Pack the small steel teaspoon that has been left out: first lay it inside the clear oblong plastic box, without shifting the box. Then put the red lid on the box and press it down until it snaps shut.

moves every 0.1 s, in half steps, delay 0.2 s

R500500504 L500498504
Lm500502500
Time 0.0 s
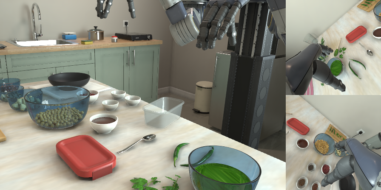C518 R480504479500600500422500437096t515488623i521606624m504606625r487607622l472604602e539516494 L544517404500600500578500563096t515512623i521394624m504394625r487393622l472396602e607529415

R500498504 Li498500500m500519499r500511501l500502501
L501498502i496500500m500544485r500542494l502524507
Li495500500m501555462r502563467l506554496
Lm502540457r503550448l507561468
Li498500500m502517470l505538455
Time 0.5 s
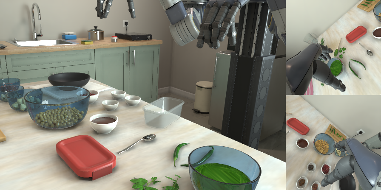C518 R479504479500600500422500437096t515488623i521606624m504606625r487607622l472604602e539516494 L544517404500600500578500563085t515512623i518395624m504429617r487424620l473412608e607529415

Lm501504488l501511465
Lm500501494l500500486
Lt500499500i500501500m500500495r500499495l500498494
L496504506498504501500t500491501i500509501
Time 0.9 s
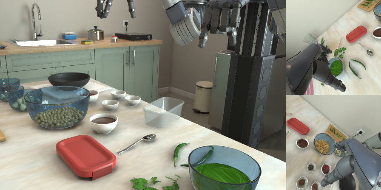C518 R479504479500600500422500437096t515488623i521606624m504606625r487607622l472604602e539516494 L544517404500600500578500563072t515512623i515395624m506457579r490461571l478462564e607529415

L488512508496510500500t500487501i500512501e509506500
L481520511494518501500t500485501i500515501e517504498
L477528511492524502500t500487500i500514500e524508499
L471536514491530500500t500487500i500513500e527512500
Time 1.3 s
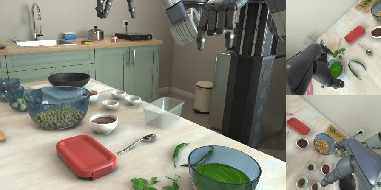C518 R479504479500600500422500437096t515488623i521606624m504606625r487607622l472604602e539516494 L542519405500600498581501559055t515502624i515406625m506456574r490460566l479461560e608530415

L468540516489532501500t500486500i500512500e520516504
L466540517489532501500t500494500i500505500
L466540517489534501500t501481497i501519497m500500497r500500498l500500498
L466540517489534501500t500498500i500503500m500499500r500501500l501500500
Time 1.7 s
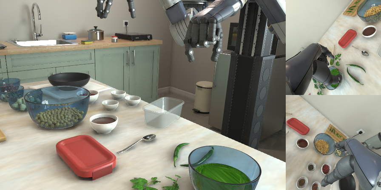C518 R480504479500600500422500437096t515488623i521606624m504606625r487607622l472604602e539516494 L536527407499600491592505539031t515485624i515422625m506456574r490460566l479461560e613532415

L466540517490534503500t500502500m500500501
L466540517490534503500t499505501r500500501l500500501
L468540516489534501500e491530518
L468542516489534501500
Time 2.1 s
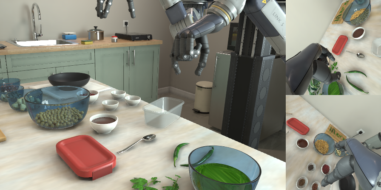C518 R479504479500600500422500437096t515488623i521606624m504606625r487607622l472604602e539516494 L528536410495599484599507513024t515481624i516427625m506456574r490460566l479461560e613538418

L467542514489534501500
L469542515489532501500
L471542514489532501500
L471544514489534501500
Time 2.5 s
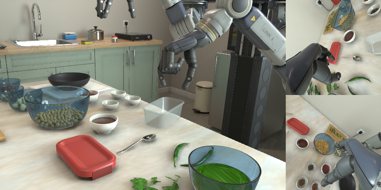C518 R479504479500600500422500437096t515488623i521606624m504606625r487607622l472604602e539516494 L520545412490597478599507487025t515481624i516426625m506456574r490460566l479461560e612544421

L471544514488534503500
R501500502 L473546513490534503500
L475546512489534501500
L477548511489534501500
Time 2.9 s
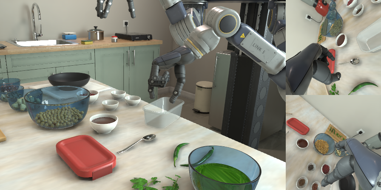C518 R479504479500600500422500437096t515488623i521606624m504606625r487607622l472604602e539516494 L514556415483595474592506462025t515481624i516426625m506456574r490460566l479461560e610547424

L478550511489534501500
L482544509489530501500
L486536507492524502500e494498501
L492528506494520501500
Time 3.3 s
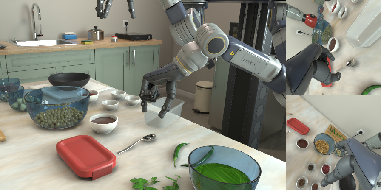C518 R479504479500600500422500437096t515488623i521606624m504606625r487607622l472604602e539516494 L508566416476593472579502439025t515481624i516426625m506456574r490460566l479461560e608549426

L495520504494514501500
L498512505497508499500
hold
hold
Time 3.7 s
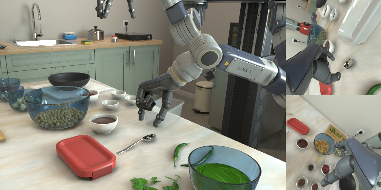C518 R479504479500600500422500437096t515488623i521606624m504606625r487607622l472604602e539516494 L506572417471591471571500429025t515481624i516426625m506456574r490460566l479461560e608549426

L501498502
hold
hold
L502496504
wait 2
L501500502
L502510504
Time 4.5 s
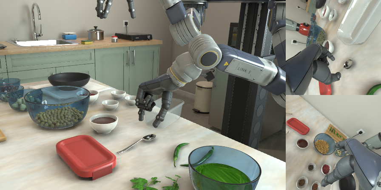C518 R479504479500600500422500437096t515488623i521606624m504606625r487607622l472604602e539516494 L506572417472592471570500429025t515481624i516426625m506456574r490460566l479461560e607549426

L503524505
L503538505499500503500
L503546505
L503542505
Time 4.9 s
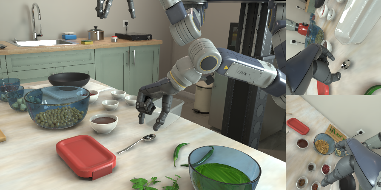C518 R479504479500600500422500437096t515488623i521606624m504606625r487607622l472604602e539516494 L506576417471591472570500429025t515481624i516426625m506456574r490460566l479461560e608550427

L500532504
L500522504
L501512502
L501504502
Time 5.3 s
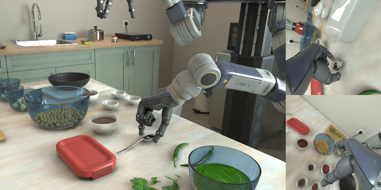C518 R479504479500600500422500437096t515488623i521606624m504606625r487607622l472604602e539516494 L506585418471591471570500429025t515481624i516426625m506456574r490460566l479461560e609554431

Li499500500
hold
hold
Lt500495500i500505500
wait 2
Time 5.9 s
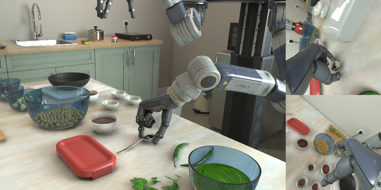C518 R480504479500600500422500437096t515488623i521606624m504606625r487607622l472604602e539516494 L506585418470591471570500429024t514481624i515426625m506456574r490460566l479461560e609555431

Lt501496500i500505500
Lt501496500i500505500
Lt501496500i501506500
Lt501496500i501506500
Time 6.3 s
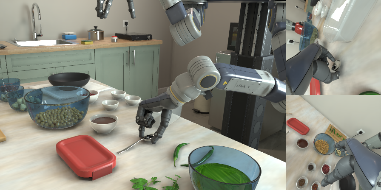C518 R479504479500600500422500437096t515488623i521606624m504606625r487607622l472604602e539516494 L506585418470591471570500429018t514476624i515429625m506457574r490460566l479461560e609555431

Lt501496500i501506500
Lt500501500i500507499
Lt500493498i501510497m500500499r500500499l500500499
Lt501486496i502516495m500500497r500500497l500500497
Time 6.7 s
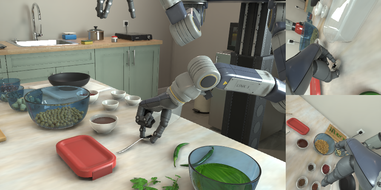C518 R479504479500600500422500437096t515488623i521606624m504606625r487607622l472604602e539516494 L506585418470591471570500429012t515472624i515433626m506457574r490460566l479461560e609555431

Lt502480494i503518493l501500497
Li502513495m500500497r500500497
Lt501495499i501504499m500500497r500500497l501499498
Lt501501501i500499501m500500497r500500497l501500498
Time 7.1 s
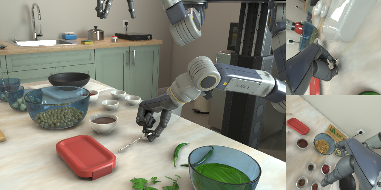C518 R479504479500600500422500437096t515488623i521606624m504606625r487607622l472604602e539516494 L506586418470591471570500429000t515462622i517447622m506456572r490460564l479461557e609555431

Lm500500497r500500497l500500498
Lt500498500i500502500m500500497r500500497l500500498
L501494502t500496499m500500497l500500498
L501482502m500500497r500499497l500499498
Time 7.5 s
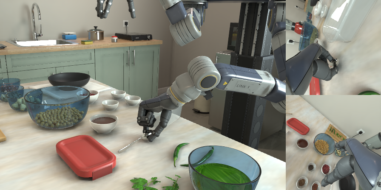C518 R480504479500600500422500437096t515488623i521606624m504606625r487607622l472604602e539516494 L506586418470591471570500429000t515463623i517447623m506456568r491460561l479460555e610555431

L501462502i500503499m500500497l500499498
L499444503t501496499
L499426503502498499500i501504499m500499498r499499499l500499499
L499412503505496496500e482456469
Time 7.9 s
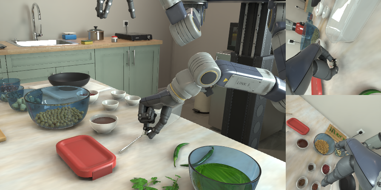C518 R479504479500600500422500437096t515488623i521606624m504606625r487607622l472604602e539516494 L506582418471591471570500429000t515462623i517447624m506456565r491459557l479459552e609554430

L505412515506494495500r499498499e483456470
L515426539506492495500t500495499e491472482
L526448561507490492500
L533474577507490492500
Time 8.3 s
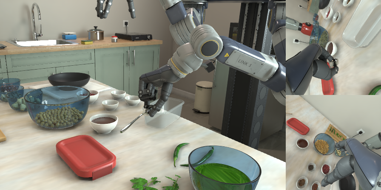C518 R479504479500600500422500437096t515488623i521606624m504606625r487607622l472604602e539516494 L507565419473593473572501431000t515462623i517447624m507455563r490458556l478458551e606546424

L536490587508490494500t501494498i501505498
L537498589508490494500t501492497i501507497
L537500589508490494500t501490497i501509497
L537502589507490492500t501489496i501511496
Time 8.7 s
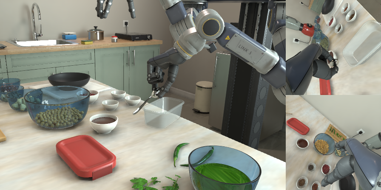C518 R480504479500600500422500437096t515488623i521606624m504606625r487607622l472604602e539516494 L513558435480595477577501436000t515462623i517447624m507455563r490457556l478458551e607547425

L533500582505492493500t502487495i502513494e499512512
L529500568506494495500t502485494i502514493e497508508
L524500553505494496500
L517500539504496498500t502487495i502511495
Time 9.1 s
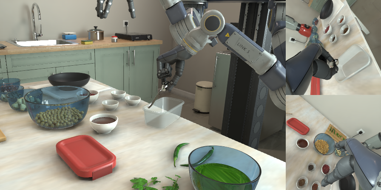C518 R479504479500600500422500437096t515488623i521606624m504606625r487607622l472604602e539516494 L522558453486597480582500442000t515461623i517448624m507455563r490457556l478458551e608552429

L510498524504498498500t502489496i502510496
L503498512t502495499i501504499
hold
Lt501495499
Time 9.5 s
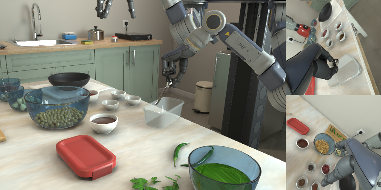C518 R479504479500600500422500437096t515488623i521606624m504606625r487607622l472604602e539516494 L525558462489598483583500445000t515461623i517448624m507455563r490457556l478458551e608554430

Lt501494498i501506498
L501506502
L501518502
L501532502498500501500
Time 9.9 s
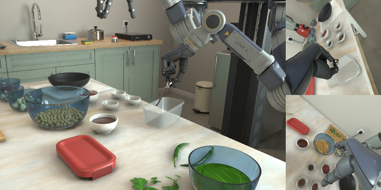C518 R479504479500600500422500437096t515488623i521606624m504606625r487607622l472604602e539516494 L525558462489598483583500445000t515462624i517447624m507455563r490457556l478458551e607553430

L502546504
L502552504
L501554502
L501548502
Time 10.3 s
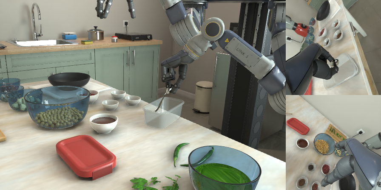C518 R479504479500600500422500437096t515488623i521606624m504606625r487607622l472604602e539516494 L525565462489598483583500445000t515462623i517448624m507455563r490457556l478458551e611558433

L501540502
L501528502e513508509
L501516502
L501508502t501497499i500503499
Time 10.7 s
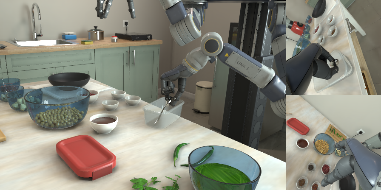C518 R479504479500600500422500437096t515488623i521606624m504606625r487607622l472604602e539516494 L525576462489598483583500445000t515462623i517448624m507455563r490457556l478458551e616563439

Lt500501500i500501500
Lt500501500i500498500
Lt500502500i500497500
Lt500503500i500496500
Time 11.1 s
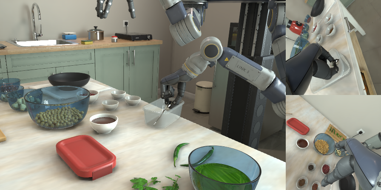C518 R479504479500600500422500437096t515488623i521606624m504606625r487607622l472604602e539516494 L525578462489598482583500445000t515463624i517447624m507455563r490457556l478458551e617564440

hold
Li499497500m500500502r500501502l500501501
Lt500502500i499496500m500501505r500501504l501502503
L501490502i499496501m500503506l501502505
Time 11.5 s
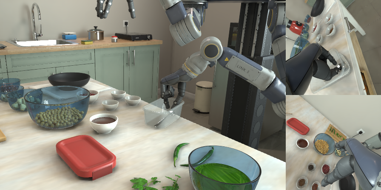C518 R479504479500600500422500437096t515488623i521606624m504606625r487607622l472604602e539516494 L525578462489598483583500445001t515466624i517444624m507455563r490457556l478458551e617564440

L501476502t500502501i499497501m500501506r500501506l500500504
L498458501502500499500i499498501m500499504l500501503
L496440497506500495500m500499504r500501505l500500502
L495434494513500491500r500500502l500500502
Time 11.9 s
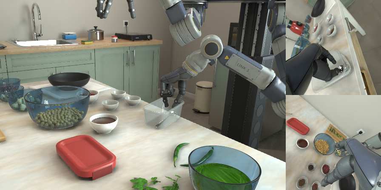C518 R479504479500600500422500437096t515488623i521606624m504606625r487607622l472604602e539516494 L525576462489598483583500445005t515468624i516439625m507458569r490459561l478460556e616563439

L490438489519500489500m500500502r500500502
L489448487518500487500m500500502l501500501
L491458491516500488500l501500501
R502498504 L494474496510500493500
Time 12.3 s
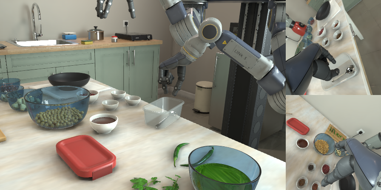C518 R479504479500600500422500437096t515488623i521606624m504606625r487607622l472604602e539516494 L524563460494599491583500445007t515469625i515438626m507457573r490460565l478460558e608555431

L498488501504500498500l500501501
hold
hold
hold
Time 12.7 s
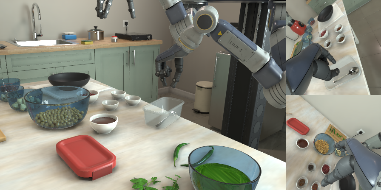C518 R479504479500600500422500437096t515488623i521606624m504606625r487607622l472604602e539516494 L523557459500600499583499445006t515469625i515438626m507457574r490460566l479461559e603550429

hold
hold
L501502502
hold
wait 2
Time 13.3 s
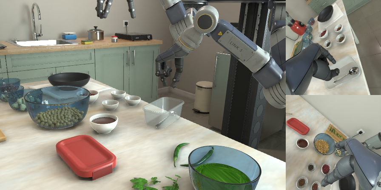C518 R479504479500600500422500437096t515488623i521606624m504606625r487607622l472604602e539516494 L523557459500600499583499445006t515469625i515438626m507457574r490460566l478461560e603550429

Lt500502500i500496500
Lt500517502i499479500m499498508r500501505l501500501
Lt500542498i498454494m497474534r498491529l501500515
Lt500557487i502446486m495435539r495455547l497479540
Lt499548481i503459484m497421521r494424536l490439539
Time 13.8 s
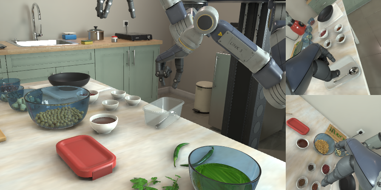C518 R479504479500600500422500437096t515488623i521606624m504606625r487607622l472604602e539516494 L523557459500600499583499445024t515479626i515424626m506456580r490461570l479462561e603550429

Lt498528484i505480489m499443500r497425509l490416506
Lt500511491i505489493m502475494r502453491l491438485
Lt501504496m502490496r503480491l499472480
Lr503492495l501493491
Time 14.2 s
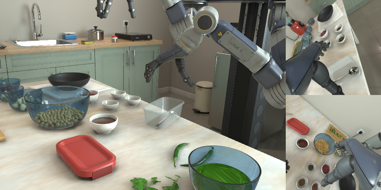C518 R479504479500600500422500437096t515488623i521606624m504606625r487607622l472604602e539516494 L523557459500600499583499445096t514534609i518375610m502377611r484382611l469390598e603550429

L497500495500496500500t501493506i500510508m500507507r501508507l504510510
L489500483501490502500t500488509i500514510m500512509r500511509l503511511
L479502470500482504500t500489508i500514510m500513509r500511509l502512510
L470502461500474504500t500491506i500513508m500513508r500511508l501511508
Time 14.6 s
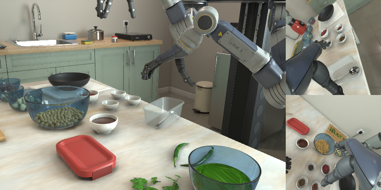C518 R479504479500600500422500437096t515488623i521606624m504606625r487607622l472604602e539516494 L522557458500600499584500446096t515533610i521376612m504375613r487375610l471383592e603550429

L463504451500468504500i500511507m500511507r500512507l500509506e497492495
L458504447498466505500t500496502i500511506m500511505r500513505
L458504442498466505500t500496502i500506503m500505503r500506502
L457504443499464507500t500494504i500505502m500504501r500504501
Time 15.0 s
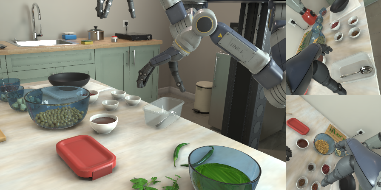C518 R479504479500600500422500437096t515488623i521606624m504606625r487607622l472604602e539516494 L515558448497600499594502465096t515522618i521391623m504391624r487390620l472397603e603550428

L457504443499464507500t500492504m500504500r500503501
L458504442499464507500t500494503
L457504443499464507500t500494502
L457506443498464505500
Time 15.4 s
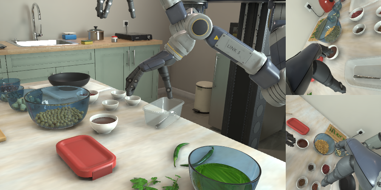C518 R479504479500600500422500437096t515488623i521606624m504606625r487607622l472604602e539516494 L505559435494600498599506491096t515514622i521398625m504397625r487397622l472398604e601549428

L457510445498464505500t500501500i500499499e479486499
L457514445499464507500t500498501i501500500
L457516445499464507500i500499500
L460518446498464505500
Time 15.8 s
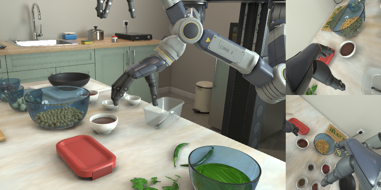C518 R479504479500600500422500437096t515488623i521606624m504606625r487607622l472604602e539516494 L495562422490599496598510518096t515511623i521398625m504398625r487398622l472398604e597547428

L458522447498464505500i500501500
L458524447499464507500i500501500
L464524453499468507500
L470524461498472505500
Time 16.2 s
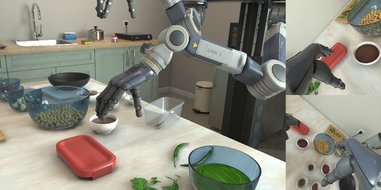C518 R479504479500600500422500437096t515488623i521606624m504606625r487607622l472604602e539516494 L486566409488599493589514544094t515508624i521400626m504398625r487398622l472398604e590544430

L477518471497478504500
L484512481497484504500
L492506488499490503500
hold
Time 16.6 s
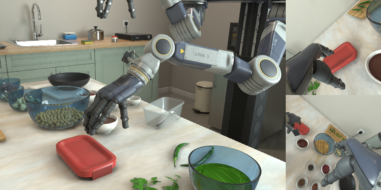C518 R479504479500600500422500437096t515488623i521606624m504606625r487607622l472604602e539516494 L479571401487599490578517560093t515508624i521403627m504398625r487398622l472398604e584542433

L501498502
hold
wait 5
L502514504
L501534506
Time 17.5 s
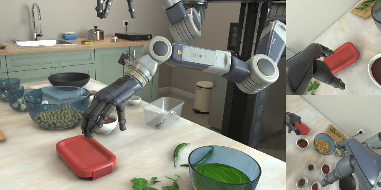C518 R479504479500600500422500437096t515488623i521606624m504606625r487607622l472604602e539516494 L478572400486598489576517562093t515508624i521403627m504398625r487398622l472398604e582541434

L501544506
L502542504e503508505
L501532502
L503520501
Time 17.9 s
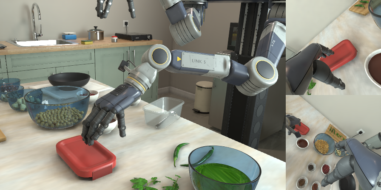C518 R479504479500600500422500437096t515488623i521606624m504606625r487607622l472604602e539516494 L478578400486598489576517562093t515508624i521403627m504398625r487398622l472398604e583544435

L504508505
L510502506i500495498
L519502506i500495498
L527502509i500495498
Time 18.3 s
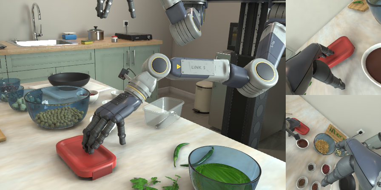C518 R480504479500600500422500437096t515488623i521606624m504606625r487607622l472604602e539516494 L478582401486598489576518562093t515508624i521402626m504398625r487398622l472398604e584545435

L538502515i500495498
L546500517i500495498
L544500516i501495498m500502501
L536502514i501495497
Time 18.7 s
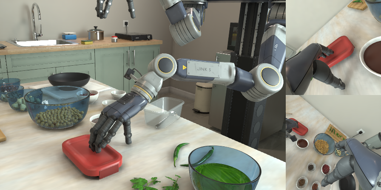C518 R479504479500600500422500437096t515488623i521606624m504606625r487607622l472604602e539516494 L483583402486598489576518562095t515508624i521400626m504397625r487398622l472398604e589549435

L526502512i501495497
L520498508i500498499
L512488505502500495500i500499500m500503501
L502474499504500494500t500505498i500495498m500498500r500495499l500497498
